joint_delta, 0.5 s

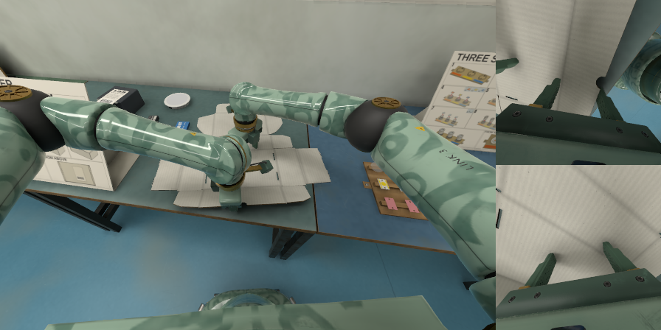R joints 93 5 -95 61 115 -97 42, 582 -22 15, 0 0 -100, 70 -71 0, 89. L joints 101 16 -106 116 101 -92 40, 407 23 29, 16 0 -99, -99 1 -16, 66. Torso joints 243. Base. Camera 178 -5 469, 61 -4 -79, -6 -100 0

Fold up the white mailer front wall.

R492496494497489507500501 L555540506555492479523490 B500500500
